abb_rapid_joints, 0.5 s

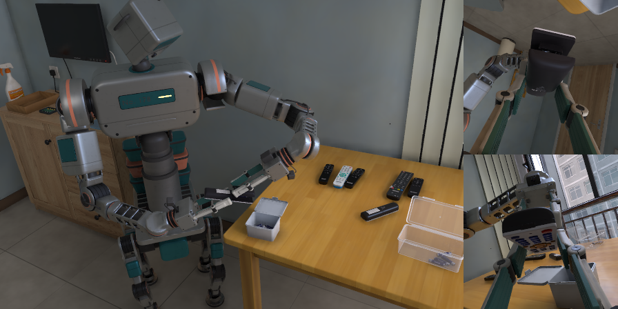R joints 29 0 -43 77 -59 46 62, 535 196 136, 18 92 35, 98 -16 -8, 44. L joints 62 54 -50 87 -85 102 77, 546 240 175, -18 -84 -51, 98 -17 -7, 44. Torso joints 224. Camera 1722 -11 923, -87 18 -46, 24 97 -8
T_ROB_R: MoveAbsJ [28.8,-0.4,-43.2,76.9,-59.2,46.3,62.0], vmax, fine, tool0;
T_ROB_R: g_MoveTo 44.0;
T_ROB_L: MoveAbsJ [61.9,54.2,-49.6,87.1,-84.6,101.9,77.0], vmax, fine, tool0;
T_ROB_L: g_MoveTo 44.2;
Set_torso [223.5];

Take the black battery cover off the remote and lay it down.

T_ROB_R: MoveAbsJ [28.8,-0.5,-43.1,76.8,-59.1,46.4,61.9], vmax, fine, tool0;
T_ROB_R: g_MoveTo 34.3;
T_ROB_L: MoveAbsJ [65.9,58.2,-49.9,82.7,-88.2,103.2,78.7], vmax, fine, tool0;
T_ROB_L: g_MoveTo 37.5;
